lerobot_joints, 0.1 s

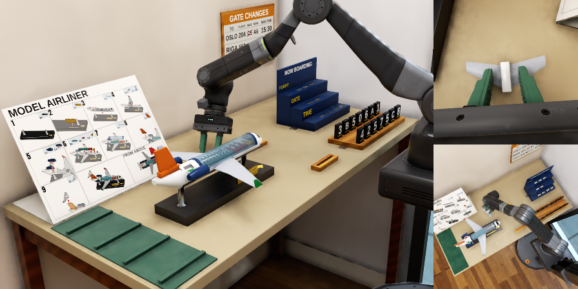R joints -27 60 57 30 63 83, 614 334 19, -15 43 -89, 94 33 0, 34. Torso joints 422. Base. Camera -342 1382 596, 62 -70 -36, -76 -65 -4
{"j1.pos": -27.1, "j2.pos": 60.2, "j3.pos": 57.1, "j4.pos": 30.5, "j5.pos": 62.5, "j6.pos": 83.4, "grip.pos": 31, "t1.pos": 421.7, "forward.pos": 0.0, "left.pos": 0.0, "turn_left.pos": 0.0}

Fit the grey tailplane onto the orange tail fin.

{"j1.pos": -27.0, "j2.pos": 60.2, "j3.pos": 57.2, "j4.pos": 30.9, "j5.pos": 62.2, "j6.pos": 83.0, "grip.pos": 0, "t1.pos": 421.7, "forward.pos": 0.0, "left.pos": 0.1, "turn_left.pos": 0.0}
